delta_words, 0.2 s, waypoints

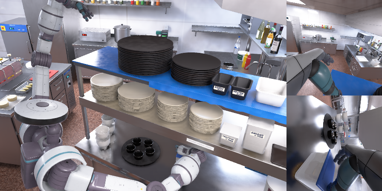R 334 1217 1278, 31 66 68, -89 -6 45, 80, tips 19 8 153, 28 108 154, 6 108 154. L -388 305 1673, 63 78 0, -1 1 -100, 119, tips 21 14 152, 30 -130 154, 6 -130 154. Camera 1327, 1 49 87, 100 -1 0

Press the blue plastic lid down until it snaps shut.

R right 1 down 1 away 1 ccw 1 open 1t505500500i503500500m500500500 L right 3 down 1 away 1
